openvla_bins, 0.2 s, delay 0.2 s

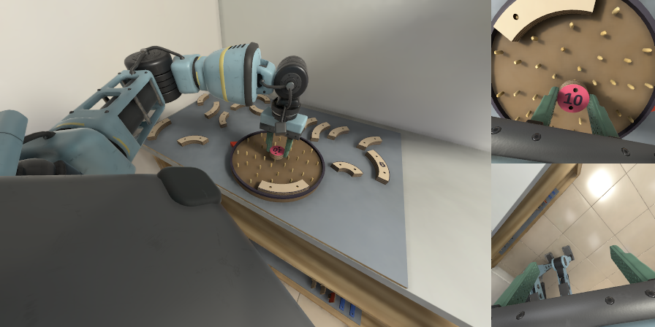R 375 302 27, 0 68 73, 47 64 -60, 110. L 98 -42 504, 1 68 73, -88 -35 34, 44. Base. Head 52 47. Camera 407, 0 -68 -73

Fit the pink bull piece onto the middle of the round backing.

128 128 128 128 128 128 255 128 132 132 128 128 128 97 128 128 128 128 128
